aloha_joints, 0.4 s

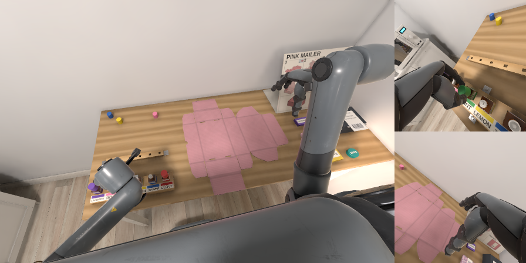R joints 6 16 24 138 26 -111 -2, 436 -382 320, 0 0 -100, 100 0 0, 96, tips 17 -13 122, 29 106 123, 6 107 125, -18 107 121. L joints -8 41 -45 129 -8 -104 109, 365 229 91, -5 -8 -100, -50 -86 9, 9, tips 15 -28 123, 25 -63 125, 6 -44 70, -13 -40 61. Torso joints 769. Base. Camera 120 -16 711, 54 -12 -83, -21 -98 0
[-0.137, 0.718, -0.777, 2.244, -0.132, -1.807, 1.899, 0.09, 0.015, -0.028, 0.123, 0.025, -0.063, 0.125, 0.006, -0.044, 0.070, -0.013, -0.040, 0.061, 0.108, 0.277, 0.410, 2.411, 0.449, -1.938, -0.037, 1.00, 0.017, -0.013, 0.122, 0.029, 0.106, 0.123, 0.006, 0.107, 0.125, -0.018, 0.107, 0.121, 0.769, 0.000, 0.000, 0.000]

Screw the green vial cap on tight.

[-0.177, 1.152, -0.791, 2.356, 0.005, -1.161, 1.396, 0.00, 0.019, -0.047, 0.117, 0.023, -0.044, 0.117, 0.006, -0.044, 0.066, -0.013, -0.041, 0.057, 0.106, 0.276, 0.411, 2.410, 0.449, -1.936, -0.038, 1.00, 0.017, -0.013, 0.122, 0.029, 0.106, 0.124, 0.006, 0.107, 0.125, -0.018, 0.107, 0.121, 0.770, 0.000, 0.000, 0.000]
